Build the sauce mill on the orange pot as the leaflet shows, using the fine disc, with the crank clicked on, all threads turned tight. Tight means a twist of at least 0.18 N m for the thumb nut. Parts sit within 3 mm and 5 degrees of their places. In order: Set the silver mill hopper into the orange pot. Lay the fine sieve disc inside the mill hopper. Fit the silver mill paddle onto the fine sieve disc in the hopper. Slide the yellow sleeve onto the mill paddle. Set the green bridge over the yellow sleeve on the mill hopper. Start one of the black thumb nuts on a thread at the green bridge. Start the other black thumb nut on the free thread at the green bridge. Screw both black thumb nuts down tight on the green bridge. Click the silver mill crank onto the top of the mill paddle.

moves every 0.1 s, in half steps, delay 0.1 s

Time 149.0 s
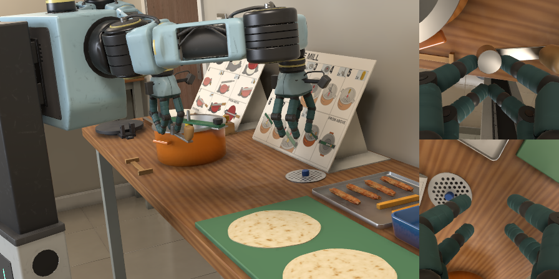C515 R542588584500600500439500421036t519474631i519526631m481526631r481474631e525527510 L467590628500600499555499416018t519517631i519482630m481493631r481505631e422517685

L525440632501474502500r500486493
L523440630501476502500
L524442628500476500500
L521458613502480499500e461492510
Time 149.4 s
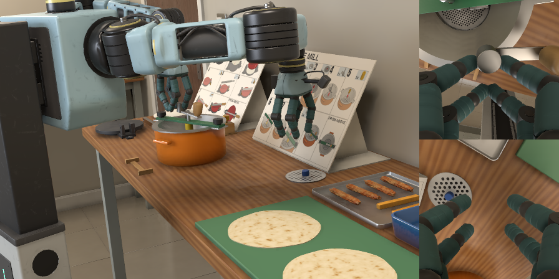C515 R542588584500600500439500421036t519474631i519526631m481526631r481474631e525527509 L471580649499600499566500425018t519516631i519482630m481493631r481505631e409515690

L516490592502482499500e477500506
L511518564503486500500
L505532535
L500530514
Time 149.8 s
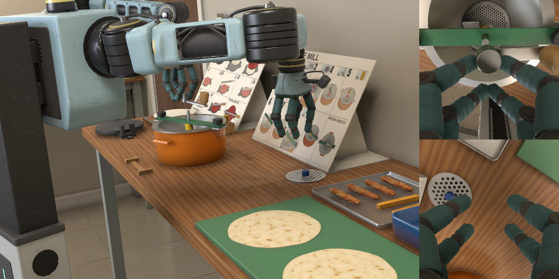C515 R542588584500600500439500421036t519474631i519526631m481526631r481474631e525527509 L474579663500600499573500432018t519516630i519482630m481493631r481505631e404515692

hold
L497508500
hold
hold
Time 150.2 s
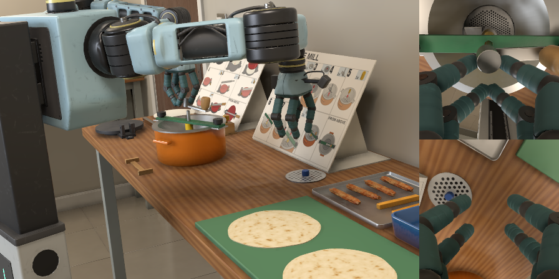C515 R542588584500600500439500421036t519474631i519526631m481526631r481474631e525527509 L475582664499600500574500432018t519516630i519482630m481493631r481505631e404516692

hold
L497500500499500496500
L497504500499500491500
L494506499500500486500
L494508499499500481500
L493508497499502481500
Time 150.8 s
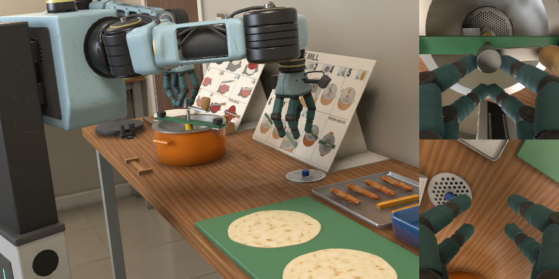C515 R542588584500600500439500421036t519474631i519526631m481526631r481474631e525527509 L475583664504600500574496432018t519516630i519482630m481493631r481505631e401517693

L493508497497502482500
L493510497497502485500
L496512498
L496514498
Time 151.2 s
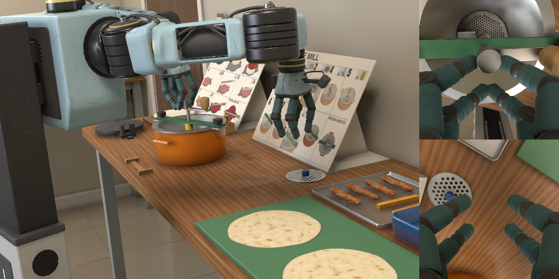C515 R542588584500600500439500421036t519474631i519526631m481526631r481474631e525527509 L474584664513599498572489432018t518516630i519482630m481493631r481505631e397518694

L497514500500500497500
L497512500
L499512498
L497514500
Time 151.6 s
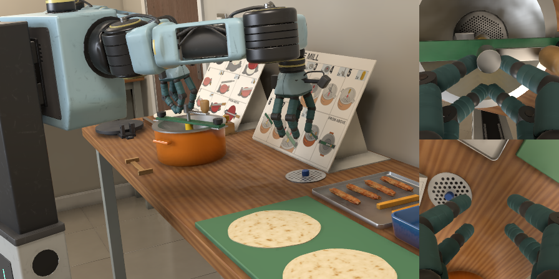C515 R542588584500600500439500421036t519474631i519526631m481526631r481474631e525527510 L474587664515599498572488432018t518516630i519482630m481493631r481505631e396520694

L497514500
L497512500
hold
hold
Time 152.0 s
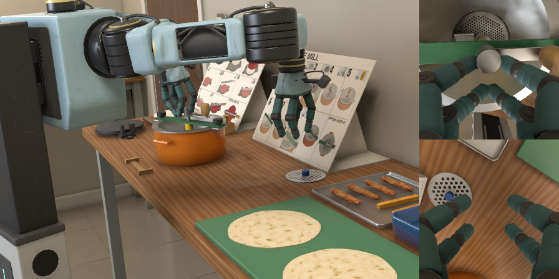C515 R542588584500600500439500421036t519474631i519526631m481526631r481474631e525527510 L474589664515599498572488432018t518516630i519482630m481493631r481505631e396521695

hold
hold
L497502500t500491497i500515495m500516492r500483491
L497508500t500487495i500521491m500522488r500478487
L497512500t500486495r500477487
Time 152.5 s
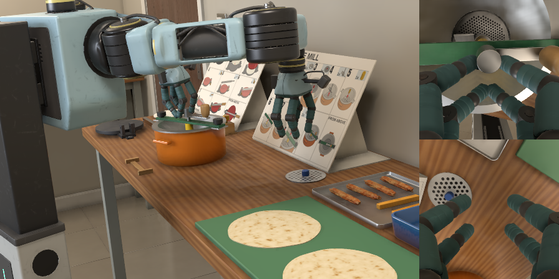C515 R542588584500600500439500421036t519474631i519526631m481526631r481474631e525527510 L474590664515599498572488432018t518516630i519482630m481493631r481504631e396521695

L497514500i500521491m500523487r500477486
L496518498t500486494
L497522500
L499526498
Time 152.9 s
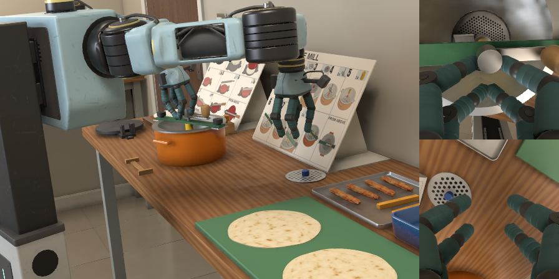C515 R542588584500600500439500421036t519474631i519526631m481526631r481474631e525527510 L474591663516599499572487432015t518515630i519484630m481494631r481504631e396521695

L499524498
L498522501
hold
hold
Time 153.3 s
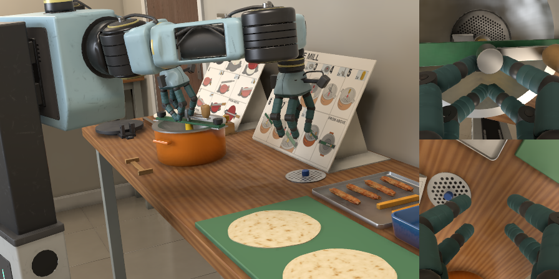C515 R542588584500600500439500421036t519474631i519526631m481526631r481474631e525527510 L474592663517599499572487432014t518515629i519484629m481494631r481504631e397522695

L498520501
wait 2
L498522501
L498526501
L498528501
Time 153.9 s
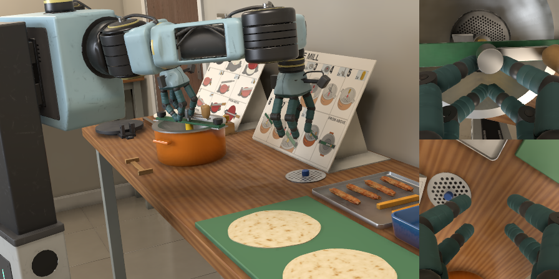C515 R542588584500600500439500421036t519474631i519526631m481526631r481474631e525527510 L474592663517598499572487432014t518515629i519484629m481494631r481504631e396522695

L497528502
L497528502
hold
hold
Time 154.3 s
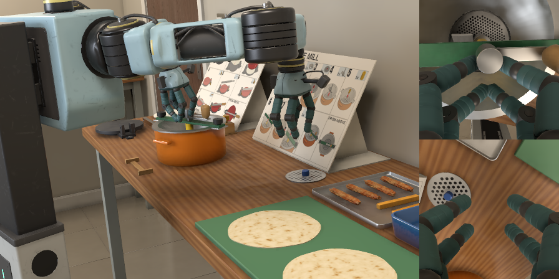C515 R542588583500600500439500421036t519474631i519526631m481526631r481474631e525527510 L474592663518598500572486432014t519514628i519484629m481494631r481504631e396522695

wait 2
L500520503
L500512503
L500504503
L501498504
L500496503
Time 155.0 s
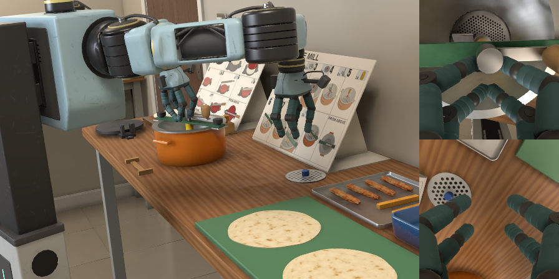C515 R542588584500600500439500421036t519474631i519526631m481526631r481474631e525527510 L474592663517599499572487432014t518515629i519484629m481494631r481504631e396522695

hold
hold
hold
hold
L497498500498500497500
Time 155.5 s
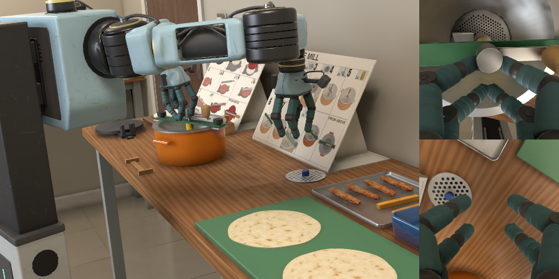C515 R542588584500600500439500421036t519474631i519526631m481526631r481474631e525527510 L474591663515599498572488432015t518514629i519484630m481494631r481504631e397522695

L496496501495500496500
L496494501493500493500
L494492499493500493500
L496494498495500493500
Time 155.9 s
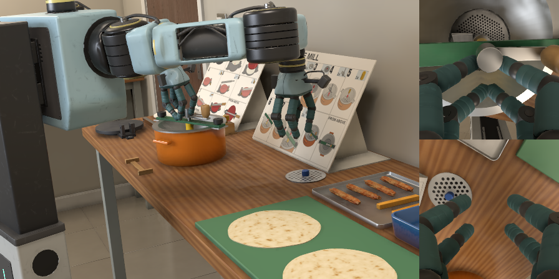C515 R542588584500600500439500421036t519474631i519526631m481526631r481474631e525527510 L474591664518598496572484432015t518514629i519484630m481494631r481504631e395522695

hold
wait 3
L496498498
L496502498t500491496i500515494m500517491r500483490e500496500
Lt500497499i500505498m500506497r500494497e500496500
